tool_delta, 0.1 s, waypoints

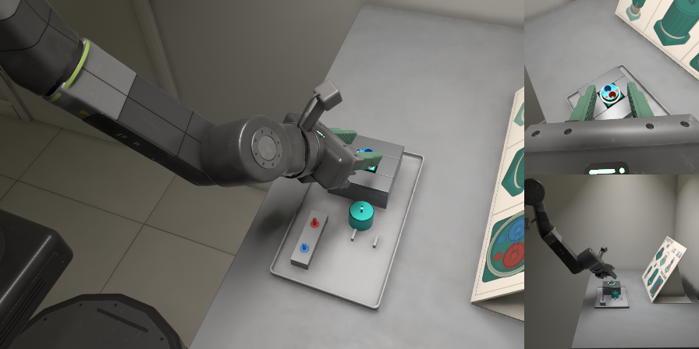R 86 572 479, 66 58 47, 58 0 -82, 44. Camera 671, -8 79 61, 100 10 0

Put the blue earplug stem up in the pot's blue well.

R453528434500500500500
